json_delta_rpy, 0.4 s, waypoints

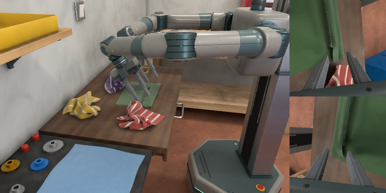R 549 -1 859, -52 11 -85, 83 -18 -53, 46. L 597 219 858, -52 11 -85, -83 18 53, 46. Base. Camera 594 1177 1333, -1 -89 -45, -100 1 1

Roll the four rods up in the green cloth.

{"right": {"position": {"x": 28.9, "y": -6.2, "z": 27.9}, "rotation": {"roll": 4.9, "pitch": -12.1, "yaw": 17.1}}, "left": {"position": {"x": 29.9, "y": -7.2, "z": 27.7}, "rotation": {"roll": 5.4, "pitch": -11.8, "yaw": 17.1}}}
